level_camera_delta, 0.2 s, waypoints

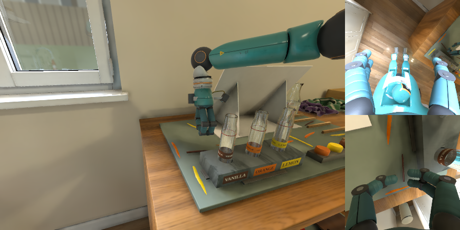R 99 221 400, 3 97 -24, 10 -24 -96, 18, tips 0 -18 130, 12 17 131, -12 17 131. L -223 -136 154, -1 100 0, 70 0 72, 126, tips 0 75 145, 12 -74 147, -12 -74 147. Base. Head -46 21. Camera 292, 0 36 93, 100 0 0

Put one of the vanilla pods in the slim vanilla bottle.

R500507499499500500500t500500500i500500500m500500500 L500500500 B500500500 E501500
